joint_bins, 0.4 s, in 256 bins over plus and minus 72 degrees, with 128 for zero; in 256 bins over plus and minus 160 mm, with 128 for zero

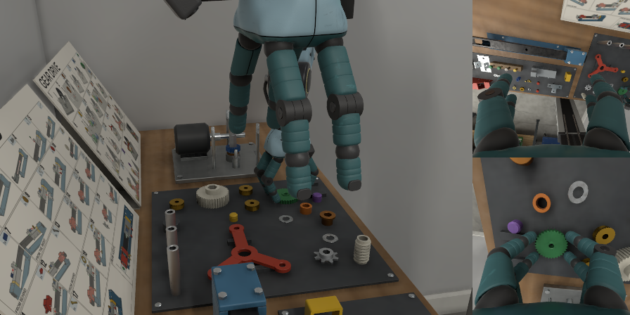R joints 16 62 -66 113 41 -64 53, 293 -264 873, 0 -1 -100, 100 3 0, 42, tips 19 -29 131, 19 29 131, -19 29 131, -19 -29 131. L joints 72 40 -70 98 -102 100 -36, 489 163 1156, 0 0 -100, 0 -100 0, 112, tips 19 66 131, 19 -66 131, -19 -66 131, -19 66 131. Torso joints 901. Base. Camera 627 473 1286, -28 -88 -39, -95 31 -2

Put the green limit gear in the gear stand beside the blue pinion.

128 128 128 128 128 128 128 20 128 139 128 128 118 128 128 117 128 128 138 128 128 128 128 128 128 128 128 255 128 128 128 128 128 128 128 128 128 128 128 128 128 128 128 128
